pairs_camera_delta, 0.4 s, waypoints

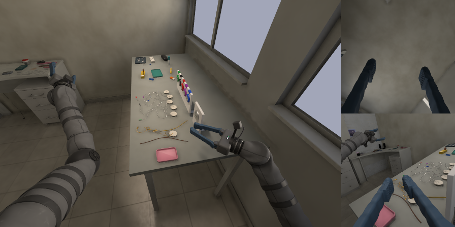R 108 67 615, -82 -33 46, 57 -54 62, 20. L -585 -227 752, -47 -62 63, -46 -43 -78, 91. Camera 1434, 0 -75 -66

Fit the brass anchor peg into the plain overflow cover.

R: position x=-8 y=+9 z=+23 rotation rx=+2.1 ry=-0.9 rz=+2.5 | L: position x=+71 y=+41 z=+44 rotation rx=-1.9 ry=+13.7 rz=+19.9 grip=-8
